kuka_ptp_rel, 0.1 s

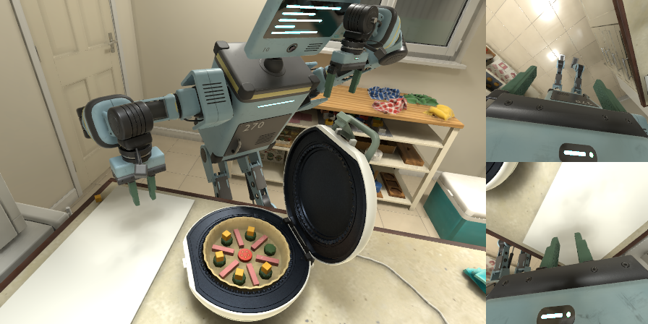R joints -27 81 76 112 -87 110 9, 343 -542 110, 2 0 -100, 9 -100 0, 30. L joints 158 29 -82 105 132 -105 84, 352 100 311, 0 0 -100, 0 -100 0, 110. Torso joints 392. Base. Camera 896 -635 571, -69 48 -55, 53 84 7

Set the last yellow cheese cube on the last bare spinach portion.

R: PTP_REL {A1 -2.71, A2 -3.54, A3 4.19, A4 0.77, A5 -0.44, A6 1.22, A7 -2.39}
L: PTP_REL {A1 0.11, A2 -0.04, A3 0.05, A4 -0.09, A5 0.05, A6 -0.08, A7 0.00}
